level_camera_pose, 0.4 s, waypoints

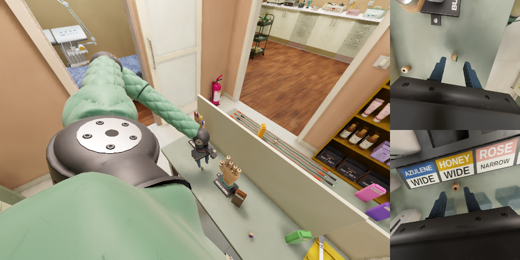R 1084 799 -175, 0 100 0, -60 0 80, 39. L 41 784 481, 7 99 -12, -87 0 -49, 40. Base. Head 53 46. Camera 1676, 0 72 69, 100 1 0
R771700206500600500440500580039 L510696370507599488413500451040 B500500500 E500500

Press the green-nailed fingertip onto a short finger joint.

L510710370507599488413500452040
